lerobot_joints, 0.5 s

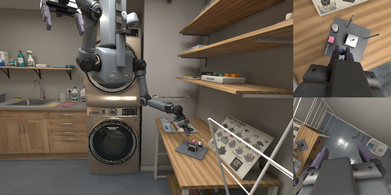R joints 152 -1 114 79 75 40 -165, 508 -500 1645, 43 0 -90, 0 -100 0, 94. L joints 1 10 1 91 0 -65 21, 531 354 1008, 45 17 -87, 35 -94 0, 21. Torso joints 779. Base. Camera 1111 -682 1515, -71 68 -19, 69 72 3
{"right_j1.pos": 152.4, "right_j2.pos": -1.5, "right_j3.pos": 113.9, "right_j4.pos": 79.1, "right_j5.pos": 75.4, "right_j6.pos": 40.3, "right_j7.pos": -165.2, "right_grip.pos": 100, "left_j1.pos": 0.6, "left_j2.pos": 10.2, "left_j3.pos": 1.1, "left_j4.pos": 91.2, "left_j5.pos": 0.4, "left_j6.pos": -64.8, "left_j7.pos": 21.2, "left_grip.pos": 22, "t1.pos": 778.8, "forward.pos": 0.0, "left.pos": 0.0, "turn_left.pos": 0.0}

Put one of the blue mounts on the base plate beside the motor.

{"right_j1.pos": 152.4, "right_j2.pos": -1.4, "right_j3.pos": 113.9, "right_j4.pos": 79.1, "right_j5.pos": 75.4, "right_j6.pos": 40.3, "right_j7.pos": -165.1, "right_grip.pos": 100, "left_j1.pos": 2.3, "left_j2.pos": 9.9, "left_j3.pos": -1.0, "left_j4.pos": 78.6, "left_j5.pos": 2.1, "left_j6.pos": -53.7, "left_j7.pos": 21.3, "left_grip.pos": 0, "t1.pos": 778.8, "forward.pos": 0.2, "left.pos": 0.1, "turn_left.pos": 0.0}
